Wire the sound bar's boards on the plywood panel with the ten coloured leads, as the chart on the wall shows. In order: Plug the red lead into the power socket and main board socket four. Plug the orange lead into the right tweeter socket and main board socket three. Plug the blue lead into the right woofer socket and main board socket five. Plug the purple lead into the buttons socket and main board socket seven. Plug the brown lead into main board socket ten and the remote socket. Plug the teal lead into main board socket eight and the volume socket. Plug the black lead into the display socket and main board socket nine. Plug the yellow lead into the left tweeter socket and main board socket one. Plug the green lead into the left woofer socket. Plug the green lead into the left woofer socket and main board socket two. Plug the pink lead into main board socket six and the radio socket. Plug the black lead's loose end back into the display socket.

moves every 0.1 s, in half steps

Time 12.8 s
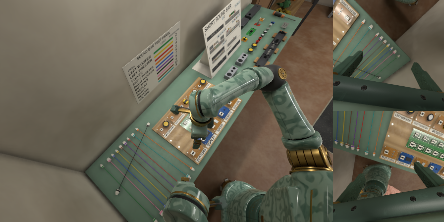C560 R521645306500600500512500599110e582606339 L505642245499600500489500401110e536602181

R502498500 L502498500
B501499497
B502497488
R500500500 B504493475
L502500502 B507489461
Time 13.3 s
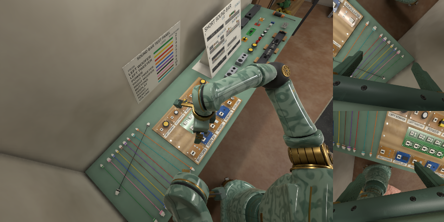C560 R524644313500600500517500599110e586606342 L506641253499600501484501401110e534602186

B509486450
B510483441
B511481433
B512479427
B513478423
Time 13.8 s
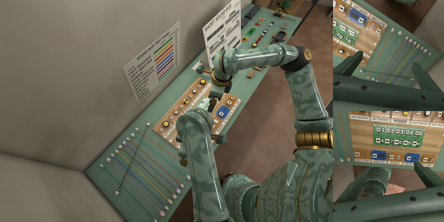C560 R546645347500600500539500592110e611606360 L514642293499600501461500408110e526602219

B513477420
B513478422
B512479425
B512480429
B511482436
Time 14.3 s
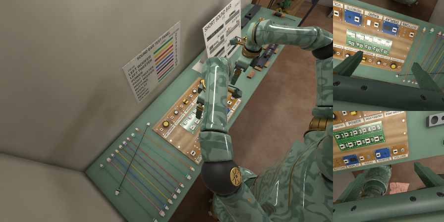C560 R582645380500600500563500578110e648606374 L536642336499600501438500422110e528602262

B509484445
B507487455
B506491467
B504495479
hold
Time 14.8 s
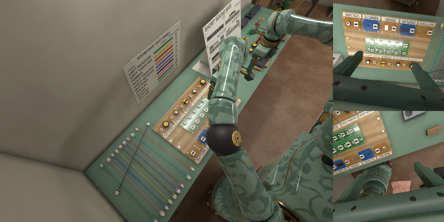C560 R601645391500600500572500569110e669606377 L550642354499600500428500431110e533602284

hold
B500500500
hold
L504502503500502498500
L505502505503502496500
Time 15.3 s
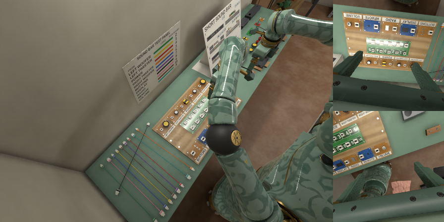C560 R601645391500600500572500569110e670606377 L550642354500600501427501431110e533603285

L509502506507504493500
L514504511510506490500e489502494
L518506514511506486500e487502491
L521504518514506482500e487504495
L528504522516506479500e481510492
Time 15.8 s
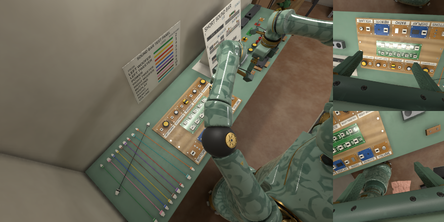C560 R601645391500600500572500569110e670606377 L555643358513599511425517436110e530604284

L534502523519506475500e477512491
L540496526522504470500e474512489
L546488527525502464500e470514486
L550480528526500460500e470516486
L553470531527496454500e469518484
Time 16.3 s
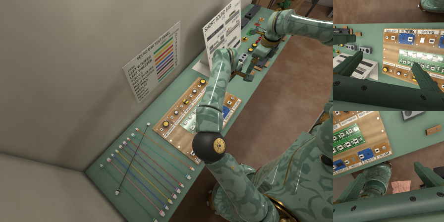C560 R601645391500600500572500569110e670606377 L566641365541586530434551445110e524607281

L553456531528492450500e466522485
L550442528529488445500e465522483
L541432528528484440500e464522477
L529420528525478434500e462524474
L513410527522474431500e464526475
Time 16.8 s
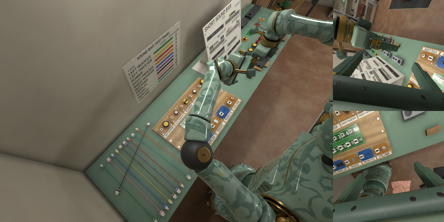C560 R601645391500600500572500569110e670606377 L577624373570545555479587455110e515612276

L495404524518468428500e462530476
L473404523515464425500e463532472
L449408521511462423500e465532473
L425416518507458422500e465532469
L406432512501454423500
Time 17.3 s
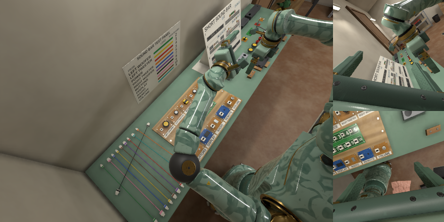C560 R601644391500600500572500569110e670606377 L565601379559492580552580470110e507619270

L390452509497452424500
L379476503492452425500e471534470
L373498495489452431500e472534466
L370524487484450436500e476534469
L372540475482450437500e478530467
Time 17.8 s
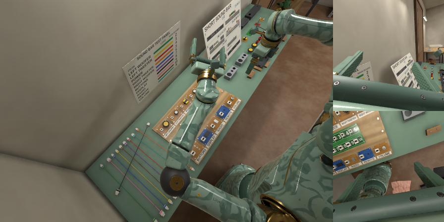C560 R601645391500600500572500569110e670606377 L532600378507479597596529499110e499627261

L378560466479450443500e479526463
L388574458476452448500e482524466
L400584448472454454500e484522466
L414586438471456460500e486522469
L424590430470458466500e488520469
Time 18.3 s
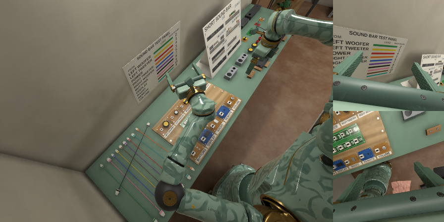C560 R601645391500600500572500569110e670606377 L505620364463507593592491537110e495634252

L437586426469460471500e489520471
L450580425470464478500e491514472
L458574422471468482500e493514474
L466566426472472484500e494514476
L473556429474476489500e496512479
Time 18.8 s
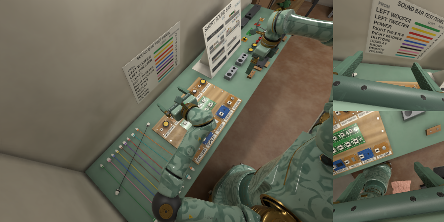C560 R601645391500600500572500569110e670606377 L493640345443537573575488565110e492638244

L478546435475478491500e496508481
L483540440477482493500e497510485
L488532449480486496500e497508485
L490524457484488499500e497504485
L492518466488490500500e499504494
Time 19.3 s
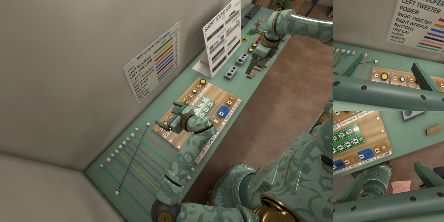C560 R601645391500600500572500569110e670606377 L489649331435551557565497576110e491641239

L495512475490494498500
L497508483494496499500
hold
hold
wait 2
L500498498
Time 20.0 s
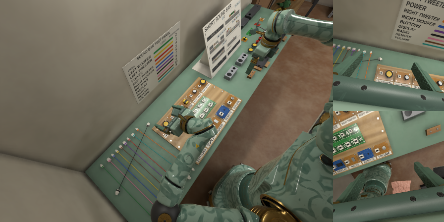C560 R601645391500600500572500569110e670606377 L489651329434553554563500577110e491641238

hold
L500496498
hold
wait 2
R486500499505498505460 L490508498500500500460
R463504501510496512460 L476520495500500500460
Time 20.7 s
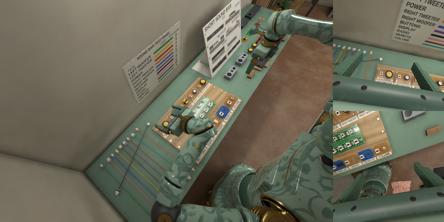C560 R600645391499600501572500569095e669606377 L488651328434553554563500577099e491641237

R430508503518494522460 L453540491500500500460
R403510505526492532474 L431556487500500500460
R387512506532492535500 L420566484500500500470
R383512505533490537500 L417568486
R387512504532490535500 L417568486
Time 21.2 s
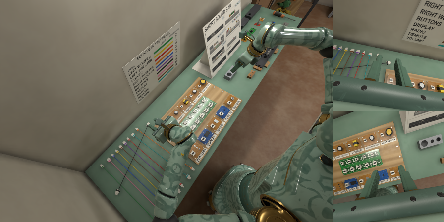C560 R575648392473594523567501574044e661611380 L471666326434553553563500578029e491650227

R401510505528492532500 L417568486
R430506503520494524500 L420572484
R461502501513496515500 L422576485
R486498499 L423578485
L427578486
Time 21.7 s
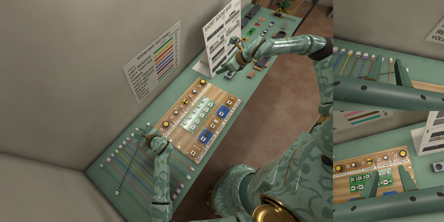C560 R560649393457583535563500577044e654615382 L449685322434553553563500578029e492657221

L431580487
L439576490
L454568493
L473560495
L488542498
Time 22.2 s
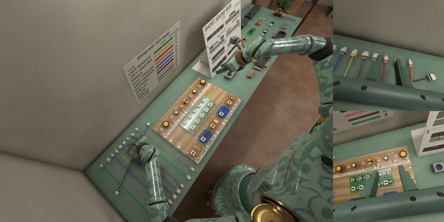C560 R560649393457583535563500577044e654615382 L435704320434553553563500577029e493664222

L498524500
L502508500
L502502498
R500500498
hold
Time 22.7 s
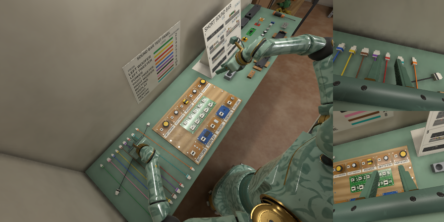C560 R560649393457583535563500577044e654615382 L435707320434553554563500578029e494665223

L500500500500500500489
L500506500
L498516502
L495522503
L493522507500498502500
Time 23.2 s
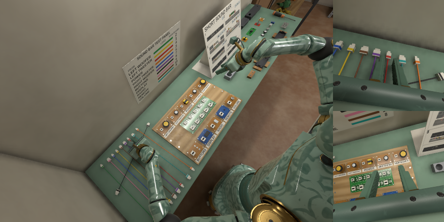C560 R560649393457583535563500577044e654615382 L434711320434553553563500578018e494666224

L490514508
L486508509
L486502511
L486500511
L490498508
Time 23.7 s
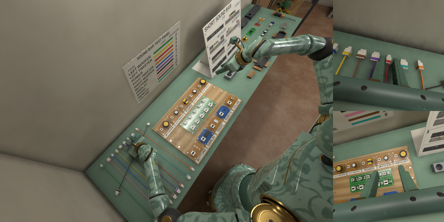C560 R560649393457583535563500577044e654615382 L430713323434553553562500578018e494668229

hold
L500498500
L500498500500500500482
hold
hold
L500498498
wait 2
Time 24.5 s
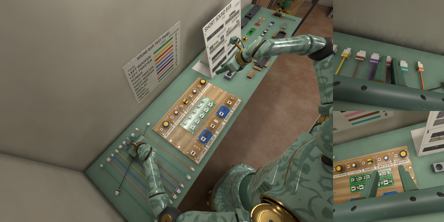C560 R560649393457583535563500577044e654615382 L430713324434553553563501578011e494668230

hold
hold
R494498489 L502490498
R485496473 L503476496
R469494449498500498500 L507452493
R457494428 L514426489
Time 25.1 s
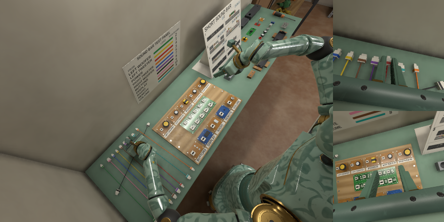C560 R555649386458584535563500577044e650613381 L431706323434553553562501578011e494666228

R450492415498500498500 L522400484
R450494411496498497500 L527384479e493446462
R448492410 L527372479
R446492410498500498500 L526366481
R446494410498500498500 L523364484
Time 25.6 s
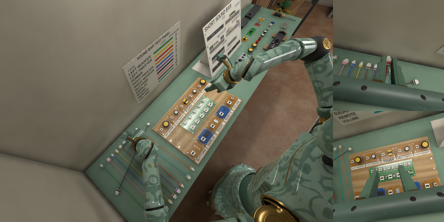C560 R541647363460585533563500577044e632605371 L437675318433553553562501578011e492653219

R448494410496498497500 L519362485
R455492420 L519360485
R462494433498500500500 L520362483
R474496456498500500500 L523364484
R488498479 L526370483e502446509
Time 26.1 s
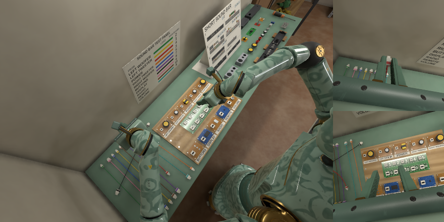C560 R531646346461587532563500578044e618601359 L443640313434553553563500578011e492641219

L526392483
R502498498 L524416482
L522450482
L520470483
L520482483
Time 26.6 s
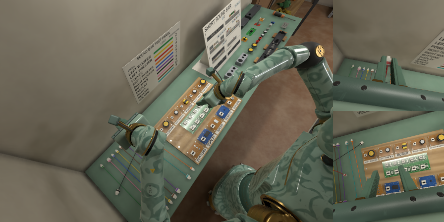C560 R530646346461587531563500578044e617601359 L449624309434553553563501578011e493633219

L520482483
L522482484
L522480484
L519476485
L519468487
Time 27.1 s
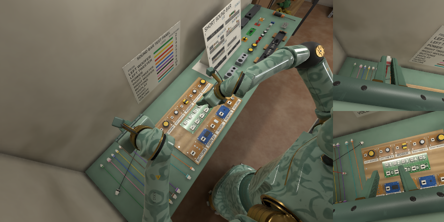C560 R531646346461587531563500578044e617601359 L454618305434553553563501578011e493631216

L521446496
L524420511
L533400531
L544392545
L553388553
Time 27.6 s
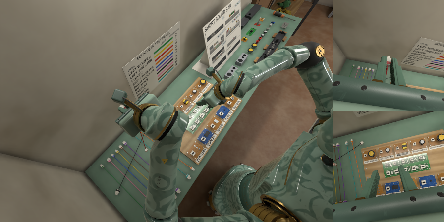C560 R530646346461587531563500578044e617601359 L462596311434553553563501578011e495619228

L556390558
L563400565e552420577
L569418573
L583444586
L591468595
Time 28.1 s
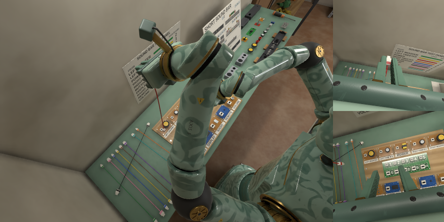C560 R531646346461587531563500578044e617601359 L480575331434554553563501578011e509600250

L588486593
L578492581
L566496568
L557494560
L554494556
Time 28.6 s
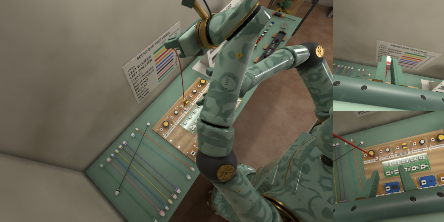C560 R531646346461587531563500578044e617601359 L498573350434553553562501578011e524594268

L550496548
L539496538
L524496523
L510498510
L504498501
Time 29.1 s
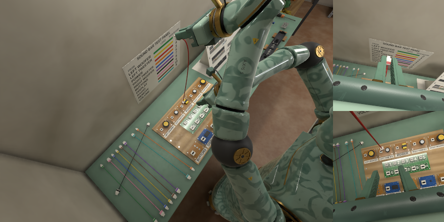C560 R531646346461587531563500578044e617601359 L506573358434553553563501578011e534593276

hold
hold
hold
hold
R500498498
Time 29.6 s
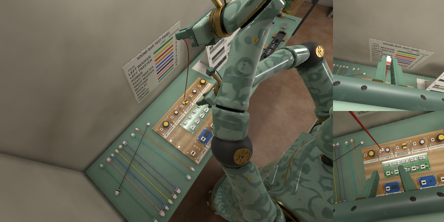C560 R531646346461587531563500578044e617602359 L506573358434553553563501578011e534593276

hold
hold
hold
hold
hold
